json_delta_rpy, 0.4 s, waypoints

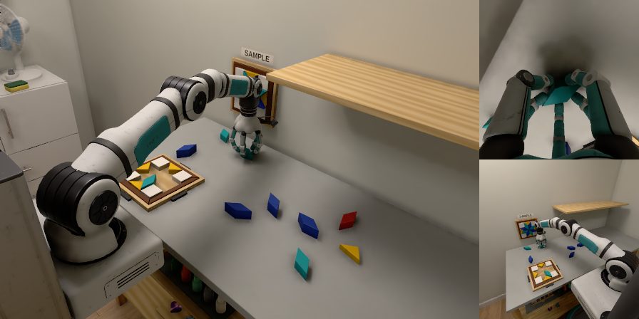R 778 194 30, 0 0 -100, -98 21 0, 44, tips 0 -29 147, 29 -10 147, 18 24 147, -17 24 147, -28 -9 147. Base. Camera -145 -577 722, 64 56 -52, 68 -74 4

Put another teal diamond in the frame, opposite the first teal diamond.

{"arm": {"position": {"x": -0.3, "y": -0.4, "z": 0.1}, "grip": 0.24, "thumb": {"thumb_x": 0.0, "thumb_y": 9.7, "thumb_z": 0.0}, "index": {"index_x": 0.0, "index_y": 1.0, "index_z": 0.0}, "middle": {"middle_x": -1.0, "middle_y": 0.0, "middle_z": 0.0}, "ring": {"ring_x": 0.2, "ring_y": 0.6, "ring_z": 0.4}, "little": {"little_x": -1.0, "little_y": 0.0, "little_z": 0.0}}, "base": {"forward": 0.0, "left": 0.1, "turn_left": 0.0}}
